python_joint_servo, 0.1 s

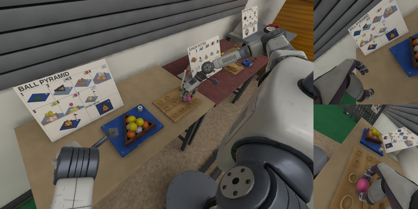R joints 77 81 -114 109 113 -29 -61, 397 -333 31, 0 0 -100, 45 90 0, 38, tips 15 19 125, 23 72 125, 6 71 125, -10 40 65, -22 39 59. L joints 25 80 -30 128 54 -65 48, 470 340 193, 0 0 -100, -100 0 0, 50, tips 15 -14 124, 23 -79 125, 6 -79 125, -10 -40 66, -21 -39 60. Torso joints 725. Base. Camera 189 355 691, 37 -56 -74, -80 -60 6
right.servo_j([1.336, 1.421, -1.991, 1.901, 1.978, -0.502, -1.068])
right.gripper.move(0.038)
right.move_thumb(0.015, 0.019, 0.125)
right.move_index(0.023, 0.072, 0.125)
right.move_middle(0.006, 0.071, 0.125)
right.move_ring(-0.010, 0.040, 0.065)
right.move_little(-0.022, 0.039, 0.059)
left.servo_j([0.438, 1.389, -0.521, 2.231, 0.934, -1.141, 0.831])
left.gripper.move(0.050)
left.move_thumb(0.015, -0.014, 0.124)
left.move_index(0.023, -0.079, 0.125)
left.move_middle(0.006, -0.079, 0.125)
left.move_ring(-0.010, -0.040, 0.066)
left.move_little(-0.021, -0.039, 0.060)
torso.move(0.725)
base.move(0.000, 0.000, 0.000)

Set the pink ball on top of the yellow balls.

right.gripper.move(0.022)
right.move_thumb(0.015, 0.028, 0.123)
right.move_index(0.023, 0.069, 0.124)
right.move_middle(0.006, 0.067, 0.124)
right.move_ring(-0.010, 0.040, 0.063)
right.move_little(-0.021, 0.040, 0.056)
left.move_thumb(0.016, -0.013, 0.124)
left.move_index(0.023, -0.079, 0.126)
